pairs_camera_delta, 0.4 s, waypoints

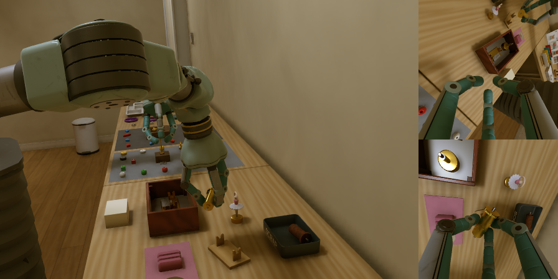R 11 125 804, 21 91 35, 96 -13 -24, 18, tips 0 -25 147, 8 8 146, -12 8 145. L -141 -7 1115, 17 89 -43, 10 -45 -89, 20, tips 0 18 147, 16 -9 146, -16 -9 147. Camera 453, -6 -96 -28

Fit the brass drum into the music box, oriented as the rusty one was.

R: position x=-29 y=-10 z=+40 rotation rx=+6.3 ry=+34.0 rz=+14.9 grip=-15 thumb thumb_x=+0 thumb_y=+7 thumb_z=-2 index index_x=-3 index_y=-7 index_z=-3 middle middle_x=+1 middle_y=-3 middle_z=-1 | L: position x=+0 y=+0 z=+0 rotation rx=+0.0 ry=+0.0 rz=-0.1 grip=+1 thumb thumb_x=+0 thumb_y=+0 thumb_z=+0 index index_x=+0 index_y=+0 index_z=+0 middle middle_x=+0 middle_y=+0 middle_z=+0
